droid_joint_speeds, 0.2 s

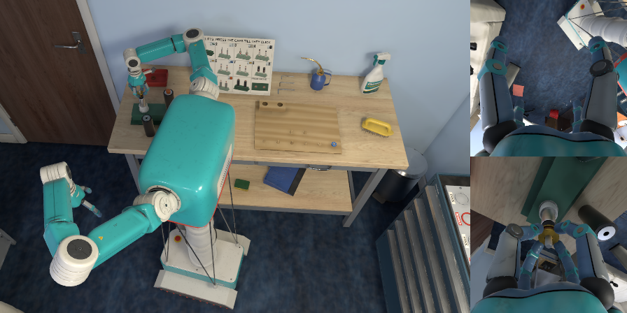R joints 50 81 -56 104 88 -81 -56, 423 -428 176, 0 1 -100, -1 100 1, 26, tips 0 -19 123, 20 0 123, 0 20 123, -20 0 123. L joints 149 91 -128 133 -57 80 -35, 291 308 392, 0 1 -100, 1 -100 -1, 126, tips 0 73 123, 73 0 123, 0 -73 123, -73 0 123. Torso joints 597. Base. Camera -327 734 1552, 12 -55 -83, -97 -26 3

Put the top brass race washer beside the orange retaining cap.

[0.00, 0.00, 0.00, 0.00, 0.00, 0.00, 0.00, 0.91, 0.000, 0.000, 0.000, 0.000, 0.000, 0.000, 0.000, 0.000, 0.000, 0.000, 0.000, 0.000, 0.00, 0.00, 0.00, 0.00, 0.00, 0.00, 0.00, 0.00, 0.000, 0.000, 0.000, 0.000, 0.000, 0.000, 0.000, 0.000, 0.000, 0.000, 0.000, 0.000, 0.000, 0.000, 0.000, 0.00]
